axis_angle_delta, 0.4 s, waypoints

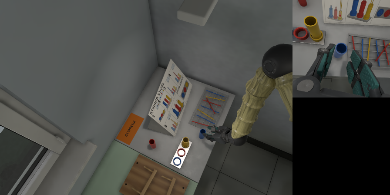R 570 -430 142, 57 -11 -82, -17 -98 1, 40. Base. Camera 528 32 1467, 33 -34 -88, -86 -49 -13

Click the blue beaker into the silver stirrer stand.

position: 1.0 -0.2 -1.9; gripper: 5.5
base: 0.0 0.0 0.0
